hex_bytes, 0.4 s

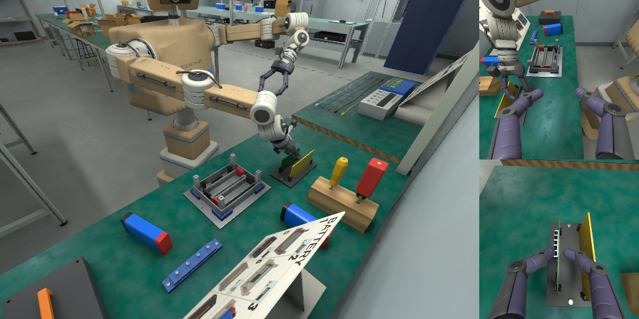R 209 505 661, 46 76 46, 70 1 -71, 12, tips 0 -14 146, 0 14 147. L 118 319 821, -50 64 -58, -76 0 65, 52, tips 0 35 146, 0 -34 147. Base. Camera 578, 1 63 78, 100 -2 0

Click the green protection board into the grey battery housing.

7F6805818800800800FFF80084D8008007B2802800800800800800800972800800800800800800800800800
